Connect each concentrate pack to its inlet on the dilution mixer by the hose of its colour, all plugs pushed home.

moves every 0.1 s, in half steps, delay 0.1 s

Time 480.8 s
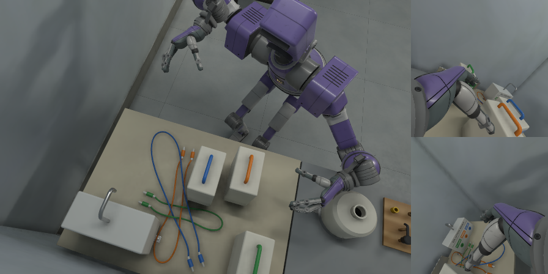C566 R489672390500540408402518508096t515488623i521606624m504606625r487607622e498666502 L581702300408528527531511594096t515512623i521394624m504394625r487393622e664750348

hold
Rm500498500
Ri498500500m500481499r500489501
Ri496500500m500456485r500458494
Ri495500500m502444462r502436467
Rm502457456r503448447
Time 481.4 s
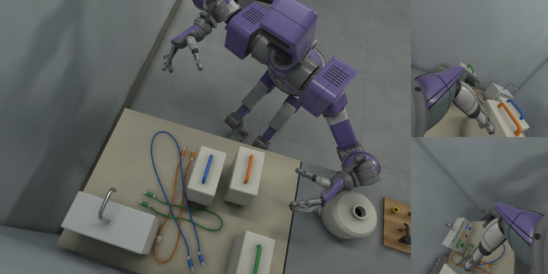C566 R489672390500540408402518508081t515488623i518606624m504563611r488565615e498666502 L581702300408528527531511594096t515512623i521394624m504394625r487393622e664750348

Ri498500500m502481468r502476456
Rm501495486r501496478
Rm500499493r500499493
Ri499499500m500500495r500500495
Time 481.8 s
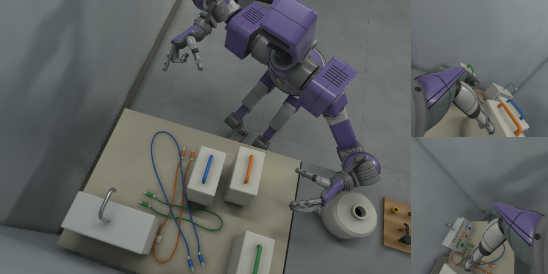C566 R489672390500540408402518508072t515488623i516605624m506543578r490540570e498666502 L581702300408528527531511594096t515512623i521394624m504394625r487393622e664750348

R500498500t500506501i499494501
R500496500t500511501i500489501
R500496500t500512501i500486499
Rt500511499i500487493
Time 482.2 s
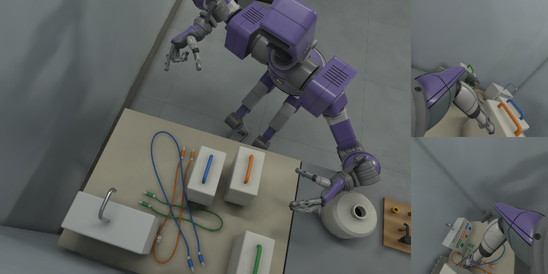C566 R489672390500540408402518508056t515498624i515594625m506544574r490540567e498666502 L581702300408528527531511594096t515512623i521394624m504394625r487393622e664750348

Rt500510494i500487486
Rt500512486i501488484
Rt500511484i501490489
Rt501510488i502490496
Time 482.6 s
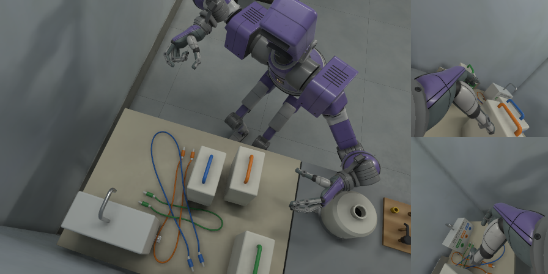C566 R489672390500540408402518508033t516512613i516577608m506544574r490540567e498666502 L581702300408528527531511594096t515512623i521394624m504394625r487393622e664750348

Rt501511494i501490500
Rt501510498i500495500
Rt501509499i500497499
R500500500498500498500t500507497i501492496m500500498r500500498
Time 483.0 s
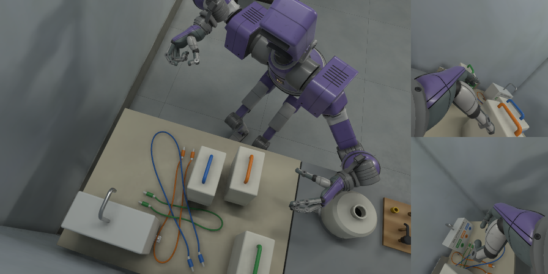C566 R489672390500540408402518508017t517524607i517569608m506544574r490540567e498666502 L581702300408528527531511594096t515512623i521394624m504394625r487393622e664750348

R500502500496500491500t500497500i500497500m501500500r500500499
R498508500492500482500t500500501i500499501m500500501e499512506
R498512500489500469500t501501501m500500501r500500501e499516514
R498514500482498455500e496528516
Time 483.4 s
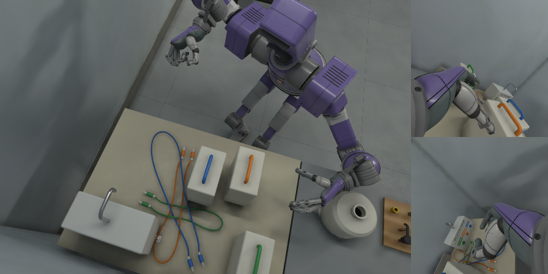C566 R489673389504535406405531507014t517526607i517566608m506544574r490540566e497668503 L581702300408528527531511594096t515512623i521394624m504394625r487393622e664750348

R498512500475498441500t500500499e494538517
R498510498469498429500t500501500e492546517
R499504494464500418500e490552516
R498498491456500406500t500501500e489560512
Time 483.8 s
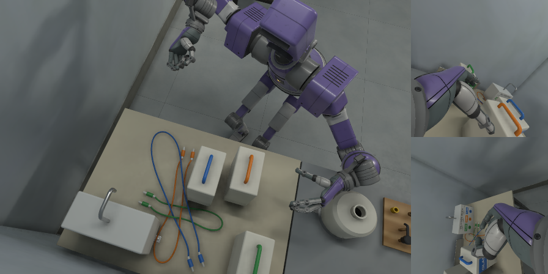C566 R489674389516508402431573494012t517528606i517566608m506544574r490540566e496677507 L581702300408528527531511594096t515512623i521394624m504394625r487393622e664750348

R492486490452498395500e486568509
R484476490447498383500e482576500
R472470487447498375500e479578493
R456470486445496366500e477582484 Le500502500
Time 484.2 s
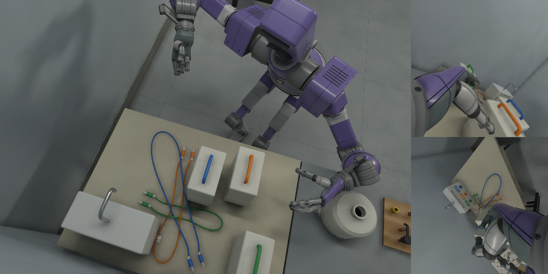C566 R486668387503461408504592461012t517528606i517566608m506544574r490540566e492692508 L581702300408528527531511594096t515512623i521394624m504394625r487393622e664750348

R436474483445496356500e475584476
R423484478450494353500e472582461
R413506466454492350500e469578446
R407534450460490345500e470576436
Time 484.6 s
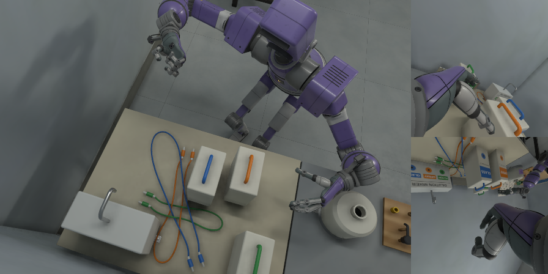C566 R468664383454452425576524439012t517528606i517566608m506544574r490540566e487708500 L581702300408528527531511594096t515512623i521394624m504394625r487393622e664750348

R411564432468488343500
R428590414478488347500
R452614397489490352500e475544414
R479634384500490356500e476534408
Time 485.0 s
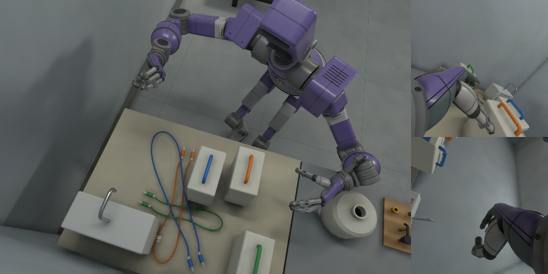C566 R452683366434506425553433448012t517528606i517566608m506544574r490540566e481720484 L581702300408528527531511594096t515512623i521394624m504394625r487393622e664750348

R509652379511492363500e479524405
R535652385519496373500e483512406
R554644400528502387500e488502411
R563632420535506401500e491490416
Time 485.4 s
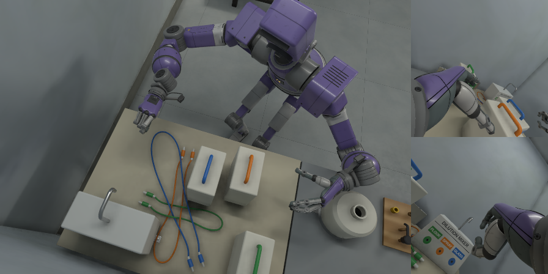C566 R458716342471563428481422440012t517528606i517566608m506544574r490540566e477723464 L581702300408528527531511594096t515512623i521394624m504394625r487393622e664750348

R570620438541510413500e493484423
R568602456542512425500e496478427
R561582475541514440500e498476438
R557568486538516449500e500476447
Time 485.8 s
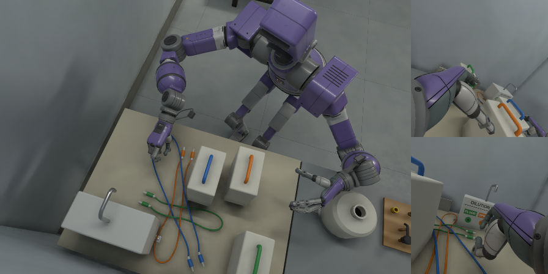C566 R474739333508587451442464427012t517528606i517566608m506544574r490540566e476719449 L581702300408528527531511594096t515512623i521394624m504394625r487393622e664750348

R548556495536516461500e501476451
R539540501531512472500e503478462
R530530505525510481500e503482470
R520518503515506487500e503488480
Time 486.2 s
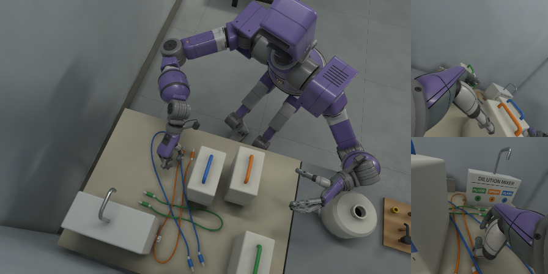C566 R483749333525592469430495429012t517528606i517566608m506544574r490540566e477715440 L581702300408528527531511594096t515512623i521394624m504394625r487393622e664750348

R510510502510504492500
R504502501
hold
hold
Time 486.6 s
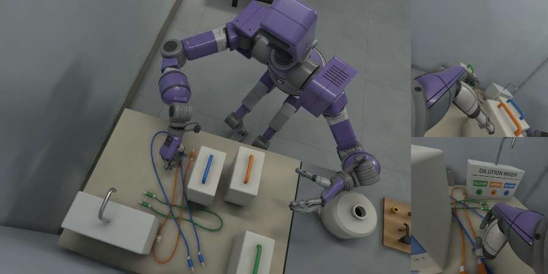C566 R485750333528592472429500430012t517528606i517566608m506544574r490540566e477714439 L581702300408528527531511594096t515512623i521394624m504394625r487393622e664750348

R503508495498502500500
R509518490498506500500
R512532482496510499500
R515542479496512499500
R514546483497510497500
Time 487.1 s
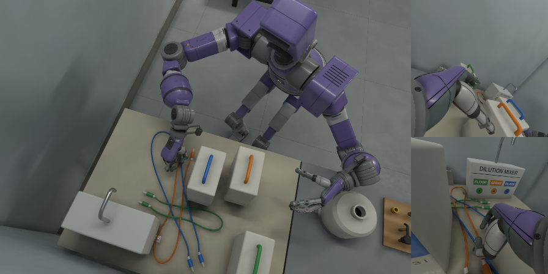C566 R486755331527591469425500433012t517528606i517566608m506544574r490540566e479719436 L581702300408528527531511594096t515512623i521394624m504394625r487393622e664750348

R511540486498508498500
R506530493
R500518498
R500508500
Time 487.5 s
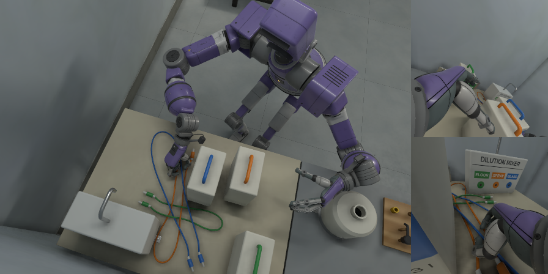C566 R488763328527591467422500437012t517528606i517566608m506544574r490540566e480722435 L581702300408528527531511594096t515512623i521394624m504394625r487393622e664750348

hold
hold
hold
Rt500505500i500495500
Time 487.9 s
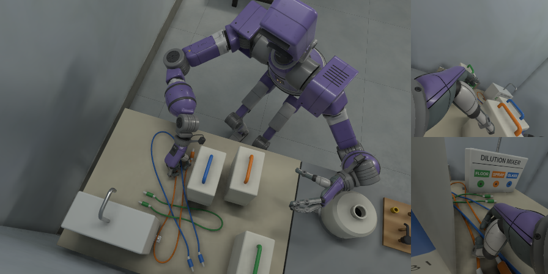C566 R488763328526591467422500437012t517528606i518566608m506544574r490540566e480723435 L581702300408528527531511594096t515512623i521394624m504394625r487393622e664750348

hold
hold
Ri501495500
Rt500502500i501495500
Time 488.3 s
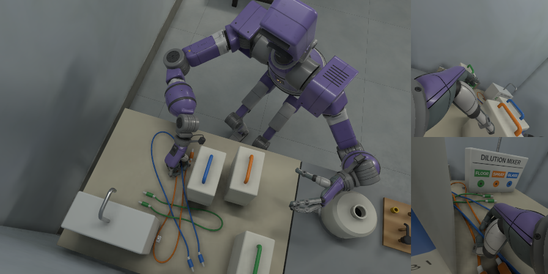C566 R488763328527591467422500437006t517532606i518561608m506543574r490540566e480723434 L581702300408528527531511594096t515512623i521394624m504394625r487393622e664750348

Rt500502500i501495500
Rt500503500i500495500
Rt500504500i500495500
Ri500495500
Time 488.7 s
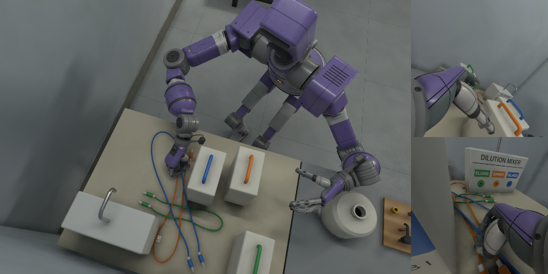C566 R488763328526591467422500437001t517534607i518557609m506543574r490540566e480723434 L581702300408528527531511594096t515512623i521394624m504394625r487393622e664750348

Rt500504499
Ri500499499
Rt501500499i501498499
Rt501503498i501494497m500500499r500500499
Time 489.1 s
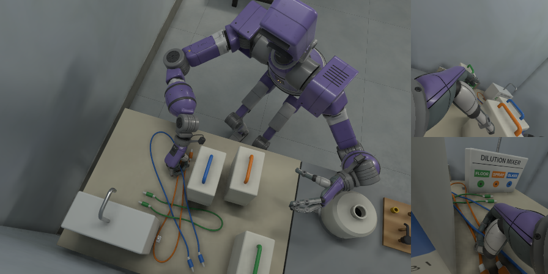C566 R488763328526591467422500437000t517535607i519556609m506543574r490540566e480723434 L581702300408528527531511594096t515512623i521394624m504394625r487393622e664750348

Rt502507496i502491495m500500497r500500497
Rt502510495i502489494
Rm500500497r500500497
Rm500500497r500500497
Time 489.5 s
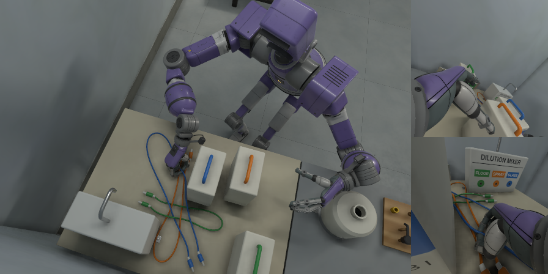C566 R488763328527591467422500437000t517536606i521553608m506543571r490540563e480723434 L581702300408528527531511594096t515512623i521394624m504394625r487393622e664750348

Rm500500497
Rt502509496i500491495m500500497r500500497
Rm500500497r500501497
Rm500500497
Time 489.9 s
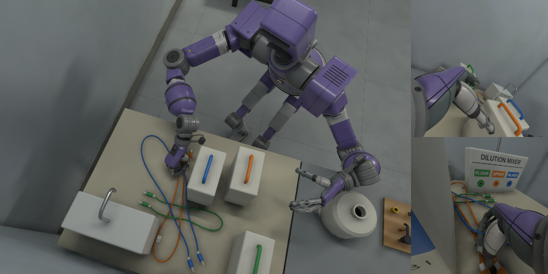C566 R488763328527591467422500437000t517536606i520553608m506544567r490541560e480723434 L581702300408528527531511594096t515512623i521394624m504394625r487393622e664750348

Rm500500497r500501497
R500498500m500500497
R498496502m500501498r500501498
R497488503e495488505
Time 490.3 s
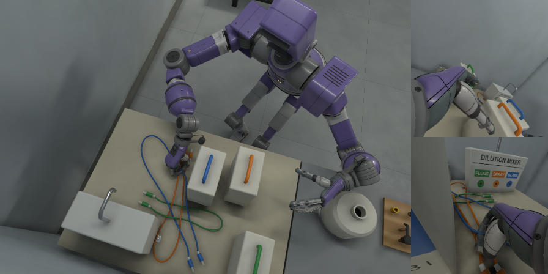C566 R488763328527591467422500437000t517536606i519553608m506544564r490542557e480722435 L581702300408528527531511594096t515512623i521394624m504394625r487393622e664750348

R496480507m500501499r500501499e492484508
R493472513500496500500e491482514
R490468518500494500500e489482520
R488464518
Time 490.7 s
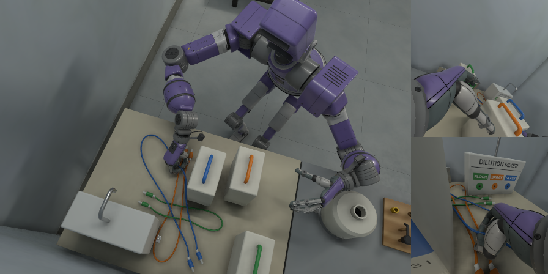C566 R487757331527591468424500435000t517536606i519553608m506545563r490543556e478719437 L581702300408528527531511594096t515512623i521394624m504394625r487393622e664750348

R490468518500496500500
R493474515500494500500
R493482513
R496490507
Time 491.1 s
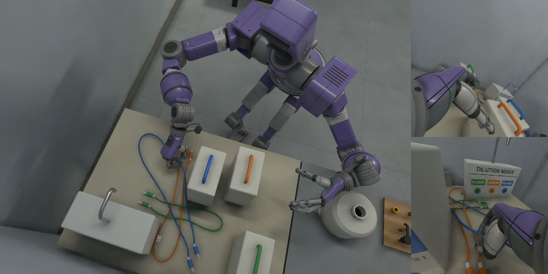C566 R485752334528591468426499433000t517536606i519553608m506545563r490543556e477716441 L581702300408528527531511594096t515512623i521394624m504394625r487393622e664750348

hold
R500498500
hold
hold
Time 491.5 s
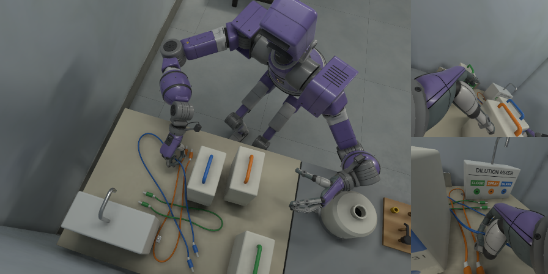C566 R485751334528591468426500433000t517536606i519553608m506545563r490543556e477716441 L581702300408528527531511594096t515512623i521394624m504394625r487393622e664750348

hold
R497494505500498500500
R493486511
R489474520500496500500
R485466529500494500500
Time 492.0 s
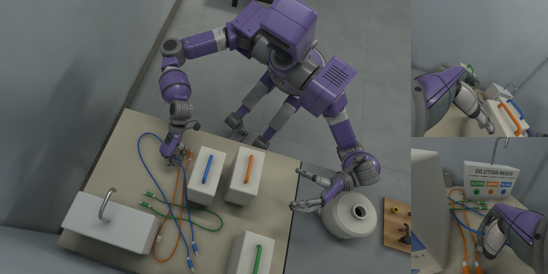C566 R484749336528591469426500432000t517536606i519553608m506545563r490543556e476715443 L581702300408528527531511594096t515512623i521394624m504394625r487393622e664750348

R479458536500492500500
R476454544500492498500
R468454548500490498500
R464462551500490500500e493472550
